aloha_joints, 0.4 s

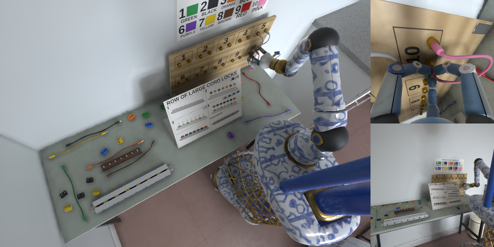R joints 4 56 -18 111 136 65 48, 665 -47 138, 85 35 -38, -48 26 -83, 7, tips 0 -11 131, 10 5 131, -11 6 131. Torso joints 585. Base. Camera -18 605 1016, 38 -16 -91, -29 -96 4
[0.070, 0.970, -0.311, 1.933, 2.371, 1.142, 0.839, 0.05, 0.000, -0.011, 0.131, 0.010, 0.005, 0.131, -0.011, 0.006, 0.131, 0.585, 0.000, 0.000, 0.000]

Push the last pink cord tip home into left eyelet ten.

[0.070, 0.972, -0.308, 1.932, 2.368, 1.143, 0.837, 0.24, 0.000, -0.027, 0.133, 0.024, 0.014, 0.132, -0.023, 0.013, 0.133, 0.585, 0.000, 0.000, 0.001]
